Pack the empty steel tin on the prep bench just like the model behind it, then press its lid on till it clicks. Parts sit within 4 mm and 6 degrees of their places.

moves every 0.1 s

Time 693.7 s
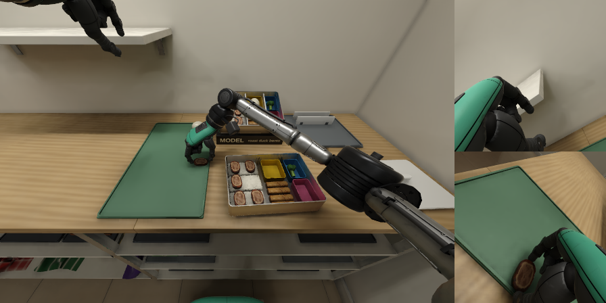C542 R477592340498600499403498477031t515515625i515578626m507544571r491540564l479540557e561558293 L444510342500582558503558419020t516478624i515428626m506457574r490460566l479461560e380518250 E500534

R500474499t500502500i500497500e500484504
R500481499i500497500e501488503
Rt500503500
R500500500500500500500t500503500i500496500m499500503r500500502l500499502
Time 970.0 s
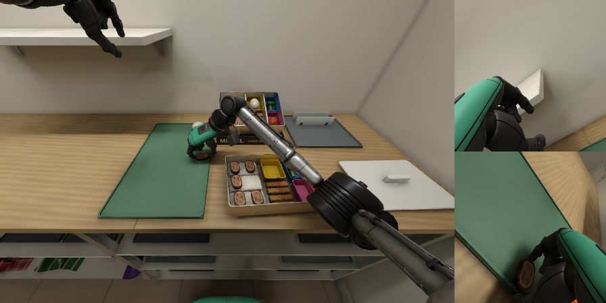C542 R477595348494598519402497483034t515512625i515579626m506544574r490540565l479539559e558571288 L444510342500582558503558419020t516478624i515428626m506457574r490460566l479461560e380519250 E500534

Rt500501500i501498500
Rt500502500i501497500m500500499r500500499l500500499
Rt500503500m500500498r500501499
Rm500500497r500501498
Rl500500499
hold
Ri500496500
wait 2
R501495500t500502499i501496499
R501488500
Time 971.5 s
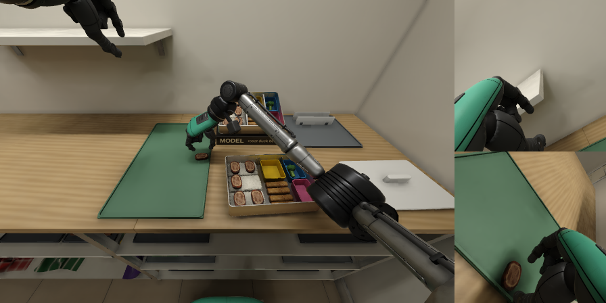C542 R478586348495598519402499483029t515515624i515575625m506544572r490541564l478539558e557566290 L444510342500582558503558419020t516478624i515428626m506457574r490460566l479461560e380519250 E500534

R499497500t500503500m500500503r500499503l500500502
Rt500504500i500496500
Rt500504500
Rt500504500i500496500
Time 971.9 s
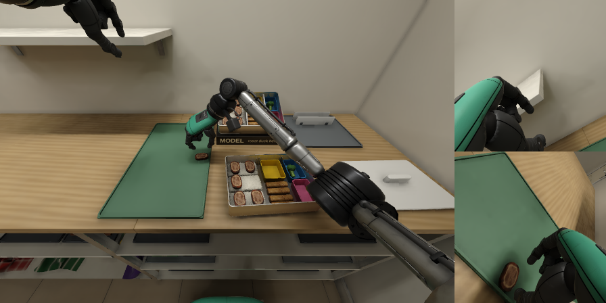C542 R477585348495598519402499482023t515519624i515572625m506544574r490540566l478539560e557566290 L444510342500582558503558419020t516478624i515428626m506457574r490460566l479461560e380519250 E500534

Rt500504500i500497500
Rt500504500i500497500
Rt500504500i500497500
Rt500504500i500497500
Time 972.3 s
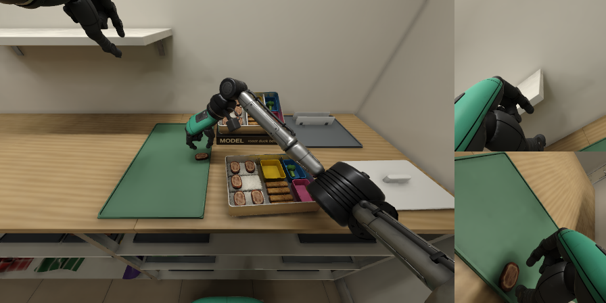C542 R477585348495598519402499482017t515524624i515568625m506544574r490540566l478539560e557566290 L444510342500582558503558419020t516478624i515428626m506457574r490460566l479461560e380519250 E500534

R500498500t500504500i500497500
R500494500t500504500i500497500
R500490499t500504500i500497500
R500487499t500504500i500497500
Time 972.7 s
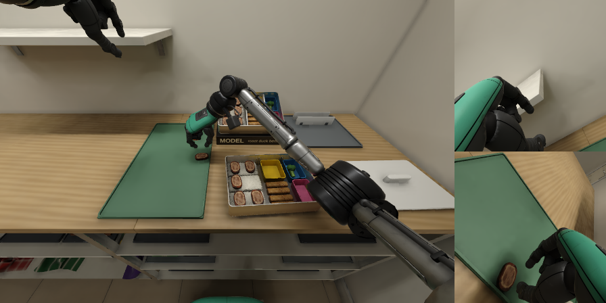C542 R477583348495598519402499483011t516528624i516565625m506544574r490540566l478539560e556565291 L444510342500582558503558419020t516478624i515428626m506457574r490460566l479461560e380519250 E500534

R499488500t499493500i499507500
R497493501500501500500t499486500i499514500
R496497501t500481500i500519500
R497500500500501500500t500485500i500515500
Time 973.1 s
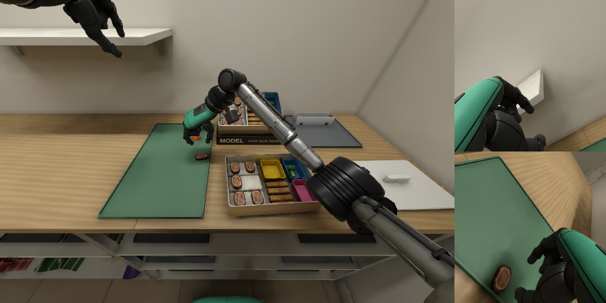C542 R476580349495598519401499483028t515518624i515577625m506544574r490540566l478539560e555563292 L444510342500582558503558419020t516478624i515428626m506457574r490460566l479461560e380519250 E500534

hold
Ri500503500
hold
hold
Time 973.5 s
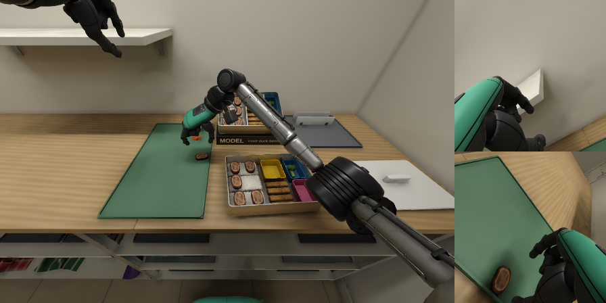C542 R476580349495598519401499484041t515508624i515585625m506544574r490540566l478539560e555563291 L444510342500582558503558419020t516478624i515428626m506457574r490460566l479461560e380519250 E500534

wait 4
R503505500
R505512500501499501500
R504520500
R502523500
